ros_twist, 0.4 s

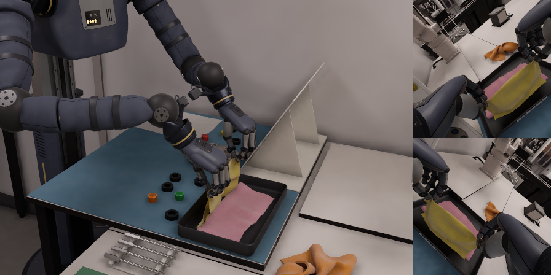R 606 -142 119, -5 10 -99, 92 39 0, 0, tips 15 41 122, 21 54 124, 4 56 124, -13 52 121, -27 54 109. L 570 28 120, 0 -9 -100, -100 -3 0, 0, tips 15 -43 122, 21 -57 125, 4 -56 124, -13 -52 122, -28 -54 109. Base. Camera 1121 -927 670, -51 75 -41, 82 57 2

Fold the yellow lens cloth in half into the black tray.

right_twist: {linear: {x: 0.012, y: 0.002, z: -0.009}, angular: {x: -0.02, y: 0.01, z: 0.00}}
right_gripper: {position: 0.000}
right_thumb: {thumb_x: 0.000, thumb_y: 0.000, thumb_z: 0.000}
right_index: {index_x: 0.000, index_y: 0.000, index_z: 0.000}
right_middle: {middle_x: 0.000, middle_y: 0.000, middle_z: 0.000}
right_ring: {ring_x: 0.000, ring_y: 0.000, ring_z: 0.000}
right_little: {little_x: 0.000, little_y: 0.000, little_z: 0.000}
left_twist: {linear: {x: 0.013, y: 0.002, z: -0.009}, angular: {x: -0.01, y: 0.03, z: 0.00}}
left_gripper: {position: 0.000}
left_thumb: {thumb_x: 0.000, thumb_y: 0.000, thumb_z: 0.000}
left_index: {index_x: 0.000, index_y: 0.000, index_z: 0.000}
left_middle: {middle_x: 0.000, middle_y: 0.000, middle_z: 0.000}
left_ring: {ring_x: 0.000, ring_y: 0.000, ring_z: 0.000}
left_little: {little_x: 0.000, little_y: 0.000, little_z: 0.000}
cmd_vel: {linear: {x: 0.000, y: 0.000}, angular: {z: 0.000}}
